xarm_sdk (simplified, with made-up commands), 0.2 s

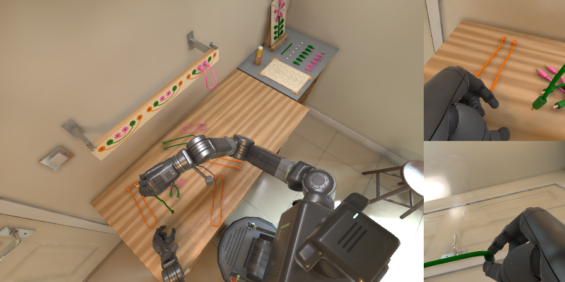R 525 27 455, 71 33 -63, -1 89 46, 1, tips 14 36 124, 16 59 126, 7 45 63, -10 42 56, -22 42 51. L 486 101 67, 12 -70 -71, -98 -17 0, 17, tips 15 -25 125, 15 -69 125, 6 -43 74, -10 -40 66, -21 -39 60. Base. Camera 241 94 1100, 22 -42 -88, -91 -42 -2
right.set_servo_cartesian([525.1, 26.6, 454.9, 143.8, 39.1, 155.7])
right.set_gripper_position(7)
right.move_thumb(13.6, 36.0, 124.1)
right.move_index(15.6, 58.8, 125.8)
right.move_middle(6.7, 44.9, 63.2)
right.move_ring(-9.9, 42.3, 56.0)
right.move_little(-21.7, 41.8, 50.6)
left.set_servo_cartesian([486.5, 101.0, 67.3, 179.8, -45.1, -79.9])
left.set_gripper_position(147)
left.move_thumb(14.8, -24.6, 124.6)
left.move_index(15.5, -68.9, 125.3)
left.move_middle(6.5, -43.3, 73.9)
left.move_ring(-9.5, -40.1, 65.7)
left.move_little(-21.4, -39.2, 59.6)
base.move(0.0, 0.0, 0.0)

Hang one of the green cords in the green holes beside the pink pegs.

right.set_servo_cartesian([525.1, 26.6, 455.0, 143.8, 39.1, 155.7])
right.set_gripper_position(0)
right.move_thumb(15.7, 52.9, 118.2)
right.move_index(18.6, 41.0, 118.4)
right.move_middle(6.7, 44.9, 63.1)
right.move_ring(-10.4, 41.8, 56.6)
right.move_little(-21.3, 41.8, 50.5)
left.set_servo_cartesian([487.5, 99.7, 67.0, 179.9, -44.6, -79.4])
left.set_gripper_position(148)
left.move_thumb(14.9, -24.3, 124.6)
left.move_index(15.4, -69.1, 125.3)
left.move_middle(6.4, -43.4, 73.6)
left.move_ring(-9.6, -40.3, 65.4)
left.move_little(-21.2, -39.3, 59.4)
